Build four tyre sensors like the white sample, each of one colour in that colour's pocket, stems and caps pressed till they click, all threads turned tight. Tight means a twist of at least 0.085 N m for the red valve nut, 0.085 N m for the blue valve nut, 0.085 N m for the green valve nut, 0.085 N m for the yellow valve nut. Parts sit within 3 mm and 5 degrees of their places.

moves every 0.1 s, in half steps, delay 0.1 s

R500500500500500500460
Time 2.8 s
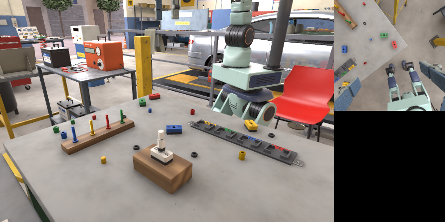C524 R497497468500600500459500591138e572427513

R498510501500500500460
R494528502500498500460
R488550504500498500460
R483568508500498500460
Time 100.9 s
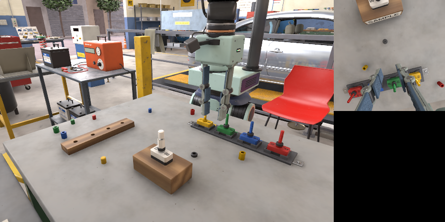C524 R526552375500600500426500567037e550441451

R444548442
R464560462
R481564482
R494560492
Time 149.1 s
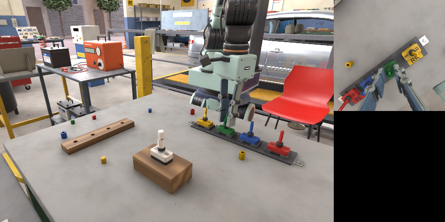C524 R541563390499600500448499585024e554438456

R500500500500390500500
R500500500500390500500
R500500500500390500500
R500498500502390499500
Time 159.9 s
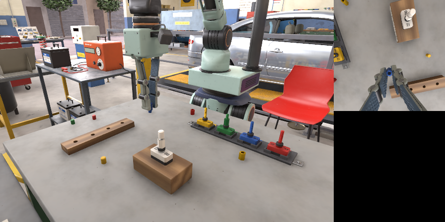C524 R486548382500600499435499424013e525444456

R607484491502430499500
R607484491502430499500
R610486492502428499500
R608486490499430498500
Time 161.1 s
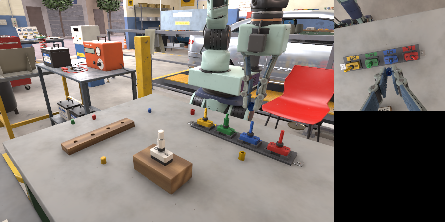C524 R553547377500600501582501443013e539440455

R503528500
R500516500
hold
hold
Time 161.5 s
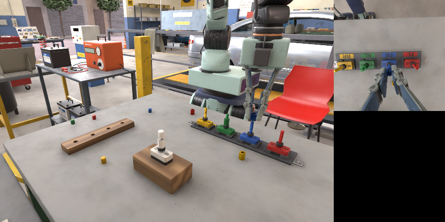C524 R555554377501600501587500451013e538442452

hold
R500500500501500502500
R500504500
R500512500
R498520501
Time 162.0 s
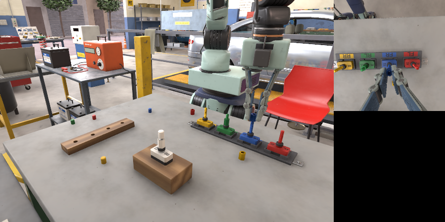C524 R555554377500600501587501451013e538442451

R500532500
R501538502
R501532502
R500518500498508501500
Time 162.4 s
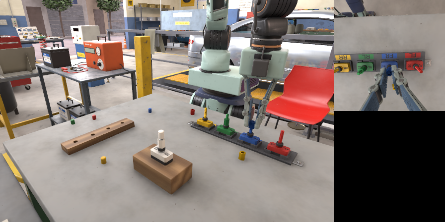C524 R555561377500600502587501451013e538444449

R500506500498550501500
R500502500498592501500
R502502499500610500500
R502502499500614500500
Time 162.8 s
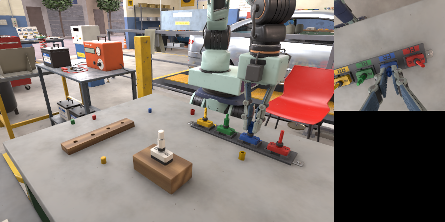C524 R555563377500600500564500423013e540444448

R500502500500614500500
R500502500500616500500
R499502498500616500500
R499502498501614502500
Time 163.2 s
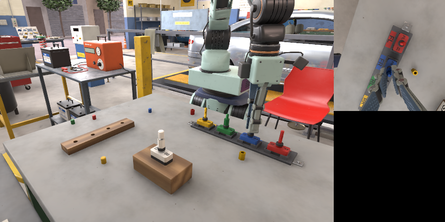C524 R555563377501600500482500402013e547443449

R499502498501614502500
R500502500498616501500e538498501
R500502500498616501500
R500502500500614500500
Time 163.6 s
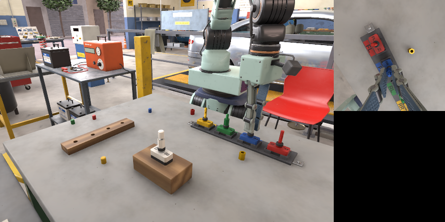C524 R555563377500600499413499450013e554442449

R499502498500614500500
R500502500500616500500
R500502500500616500500
R500502500500616500500
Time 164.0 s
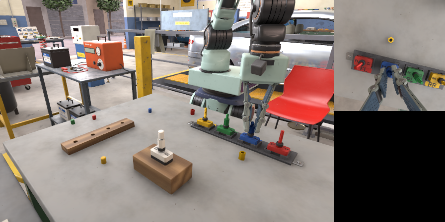C524 R555563377499600499403499524013e560442449

R500502500501616502500
R500502500500616503500
R498502501498614501500e539508498
R498502501498614501500
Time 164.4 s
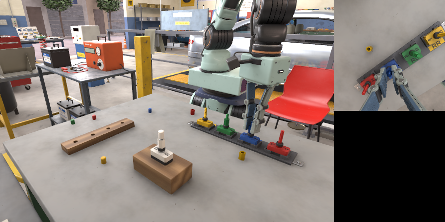C524 R555563377498600500456499590013e567444449

R500502500500614500500
R500502500500614500500
R500502500500614500500
R500502500500606503500
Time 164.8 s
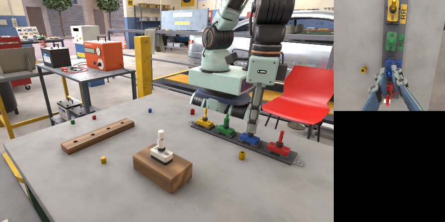C524 R555563377499600501540500592013e574446448

R500502500500568503500
R500502500500524500500
hold
hold
